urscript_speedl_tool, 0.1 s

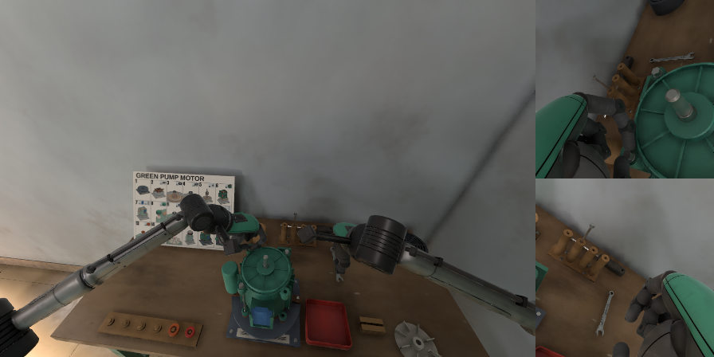R 166 430 284, 1 100 0, 19 0 98, 12, tips 17 28 106, 17 66 108, 6 43 74, -10 40 66, -21 39 60. L -54 478 349, 1 100 1, -78 1 -63, 0, tips 13 -38 107, 26 -54 109, 7 -45 69, -10 -41 63, -22 -40 56. Base. Camera 693, 0 57 82, 100 0 0

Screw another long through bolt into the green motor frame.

speedl(in_tool([0.000, 0.000, 0.000, 0.00, 0.00, 0.00]), a=5) # right
rq_move(222) # right
set_thumb([0.000, 0.000, 0.000]) # right
set_index([0.000, 0.000, 0.000]) # right
set_middle([0.000, 0.000, 0.000]) # right
set_ring([0.000, 0.000, 0.000]) # right
set_little([0.000, 0.000, 0.000]) # right
speedl(in_tool([0.000, 0.000, 0.000, 0.00, 0.00, 0.00]), a=5) # left
rq_move(255) # left
set_thumb([0.000, 0.000, 0.000]) # left
set_index([0.006, -0.011, -0.001]) # left
set_middle([0.000, 0.000, 0.000]) # left
set_ring([0.000, 0.000, 0.000]) # left
set_little([0.000, 0.000, 0.000]) # left
set_base([0.000, 0.000, 0.00])
